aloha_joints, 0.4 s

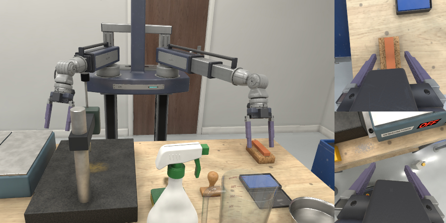R joints 20 3 6 0 -65 0, 528 -345 48, 40 -14 -91, -34 -94 0, 80. L joints 24 119 111 11 -67 -26, 726 428 48, 43 0 -90, 1 -100 1, 78. Torso joints 674. Camera 1530 -70 492, -92 16 -35, 15 99 5
[0.424, 0.119, 0.111, 0.195, -1.173, -0.457, 0.97, 0.354, 0.003, 0.006, 0.006, -1.136, -0.008, 1.00, 0.674]

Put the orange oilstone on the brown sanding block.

[0.424, 0.119, 0.111, 0.195, -1.173, -0.457, 1.00, 0.355, 0.002, 0.006, 0.006, -1.137, -0.010, 1.00, 0.682]
